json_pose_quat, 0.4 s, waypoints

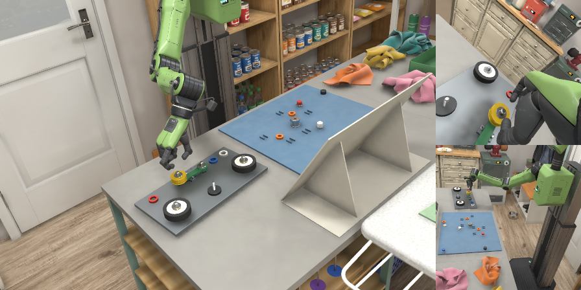R 540 -559 84, 0 0 -100, 21 -98 0, 21, tips 17 21 106, 17 72 108, 6 43 74, -10 40 66. Base. Camera 1424 -1003 760, -70 47 -54, 61 78 -12
{"arm": {"position": [0.540, -0.559, 0.084], "rotation": [0.002, 0.994, 0.107, -0.002], "gripper": 0.021, "thumb": [0.017, 0.021, 0.106], "index": [0.017, 0.072, 0.108], "middle": [0.006, 0.043, 0.074], "ring": [-0.010, 0.040, 0.066]}, "base": [0.000, 0.000, 0.000]}

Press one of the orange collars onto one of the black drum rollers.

{"arm": {"position": [0.518, -0.476, 0.099], "rotation": [-0.001, 0.988, 0.151, -0.001], "gripper": 0.020, "thumb": [0.016, 0.021, 0.107], "middle": [0.006, 0.044, 0.074]}}
